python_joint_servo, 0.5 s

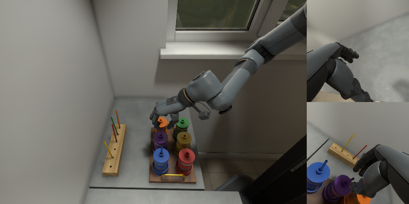R joints -20 37 -12 118 -6 -66 63, 447 -387 213, 6 -4 -100, 82 -58 7, 24, tips 17 27 124, 25 67 125, 6 67 124, -13 40 67. L joints -6 11 -40 130 -18 -89 36, 430 85 303, 0 0 -100, -100 0 0, 96, tips 17 13 122, 29 -106 123, 6 -107 125, -18 -107 121. Torso joints 886. Base. Camera 661 -81 686, -35 -64 -69, -87 49 -1
right.servo_j([-0.344, 0.640, -0.213, 2.059, -0.104, -1.154, 1.107])
right.gripper.move(0.024)
right.move_thumb(0.017, 0.027, 0.124)
right.move_index(0.025, 0.067, 0.125)
right.move_middle(0.006, 0.067, 0.124)
right.move_ring(-0.013, 0.040, 0.067)
left.servo_j([-0.106, 0.194, -0.701, 2.265, -0.321, -1.551, 0.632])
left.gripper.move(0.096)
left.move_thumb(0.017, 0.013, 0.122)
left.move_index(0.029, -0.106, 0.123)
left.move_middle(0.006, -0.107, 0.125)
left.move_ring(-0.018, -0.107, 0.121)
torso.move(0.886)
base.move(0.000, 0.000, 0.000)

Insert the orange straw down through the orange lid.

right.servo_j([-0.280, 0.737, -0.063, 1.986, 0.089, -1.163, 1.040])
right.gripper.move(0.025)
right.move_thumb(0.017, 0.026, 0.124)
right.move_index(0.025, 0.068, 0.125)
left.servo_j([-0.103, 0.193, -0.699, 2.264, -0.318, -1.553, 0.630])
torso.move(0.885)
